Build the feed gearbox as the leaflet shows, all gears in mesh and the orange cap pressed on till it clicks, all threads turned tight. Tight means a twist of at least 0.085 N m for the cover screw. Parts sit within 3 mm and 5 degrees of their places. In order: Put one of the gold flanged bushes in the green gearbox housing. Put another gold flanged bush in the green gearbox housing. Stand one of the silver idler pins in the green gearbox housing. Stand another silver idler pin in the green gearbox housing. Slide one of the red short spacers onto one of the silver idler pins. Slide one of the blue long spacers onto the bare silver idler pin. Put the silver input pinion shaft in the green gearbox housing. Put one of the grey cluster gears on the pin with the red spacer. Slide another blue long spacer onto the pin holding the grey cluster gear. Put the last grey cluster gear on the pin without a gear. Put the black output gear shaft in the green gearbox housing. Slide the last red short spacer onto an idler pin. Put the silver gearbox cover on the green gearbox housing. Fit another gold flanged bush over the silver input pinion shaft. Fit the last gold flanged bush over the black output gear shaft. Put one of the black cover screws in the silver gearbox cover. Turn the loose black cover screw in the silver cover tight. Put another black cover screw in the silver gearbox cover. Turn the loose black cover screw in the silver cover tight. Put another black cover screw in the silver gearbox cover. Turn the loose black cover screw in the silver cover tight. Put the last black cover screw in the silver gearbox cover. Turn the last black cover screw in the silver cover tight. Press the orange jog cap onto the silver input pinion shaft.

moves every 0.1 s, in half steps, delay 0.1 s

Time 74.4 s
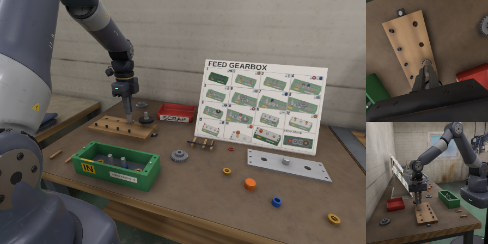C529 R448582418500600500527500596011e445472351

R498424477
R496422455
R494430432
R491442418
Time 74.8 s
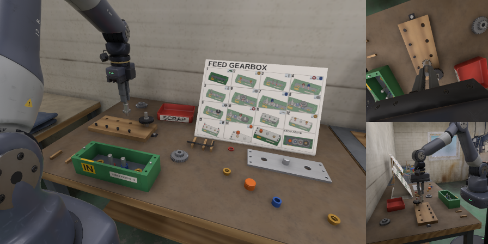C529 R447566412500600500527499596011e444464341

R489454408
R490462404
R489470402
R489476400
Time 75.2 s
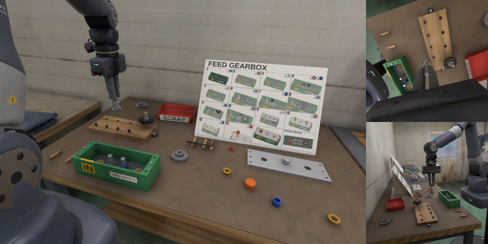C529 R445556392500600501527499596011e443454321

R490482397
R490490397
R489506402
R489520408
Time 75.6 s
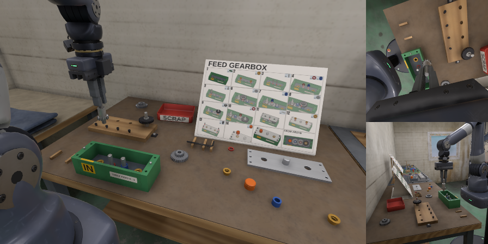C529 R443554370500600501527499596011e441449300

R494542432
R496560461
R498566484
R500564496
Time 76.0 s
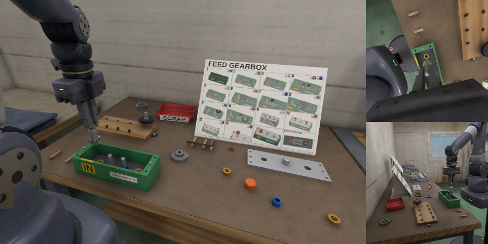C529 R441564357500600500527500596011e441448293

R502548499
R502530499
R500518500
R500512500
